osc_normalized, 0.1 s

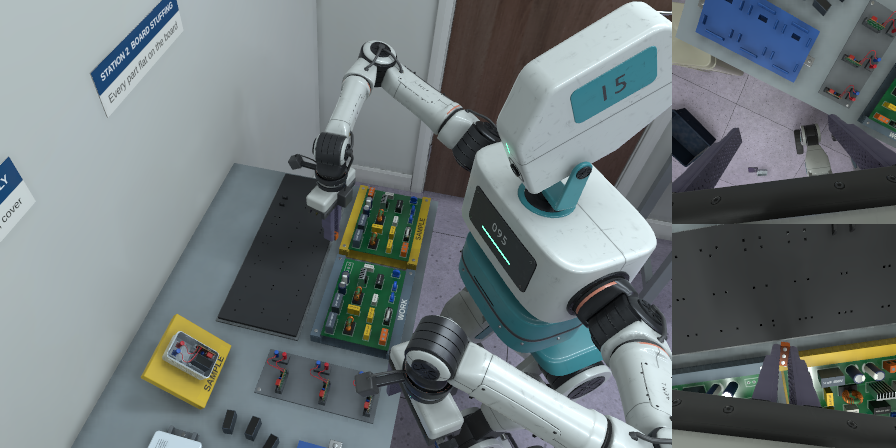R 380 -278 52, 0 0 -100, -79 -61 0, 12. L 436 250 190, 0 0 -100, 0 -100 0, 128. Base. Camera 659 508 1040, -23 -62 -75, -94 34 0

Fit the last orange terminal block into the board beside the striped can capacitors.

[-0.007, 0.053, 0.002, -0.003, 0.001, 0.301, 0.86, 0.000, 0.000, 0.000, 0.000, 0.000, 0.000, -1.00, 0.000, 0.000, 0.000]
